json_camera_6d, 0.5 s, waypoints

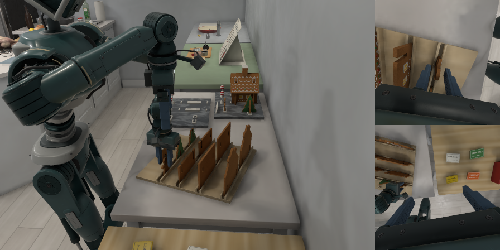R -52 -29 797, 4 89 46, 2 46 -89, 110. L -82 135 1178, 4 89 45, -91 -16 39, 30. Base. Camera 722, -4 -89 -46
{"right": {"position": [-0.052, -0.029, 0.797], "rotation": [0.999, -0.041, -0.004, 0.015, 0.457, -0.890], "gripper": 0.110}, "left": {"position": [-0.082, 0.135, 1.178], "rotation": [-0.423, 0.428, -0.799, -0.905, -0.160, 0.394], "gripper": 0.030}, "base": [0.000, 0.000, 0.000]}

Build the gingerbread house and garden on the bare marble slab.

{"right": {"position": [-0.052, -0.029, 0.797], "rotation": [0.999, -0.041, -0.004, 0.015, 0.457, -0.890], "gripper": 0.110}, "left": {"position": [-0.082, 0.134, 1.178], "rotation": [-0.422, 0.428, -0.799, -0.906, -0.159, 0.393], "gripper": 0.000}, "base": [-0.001, 0.000, 0.000]}
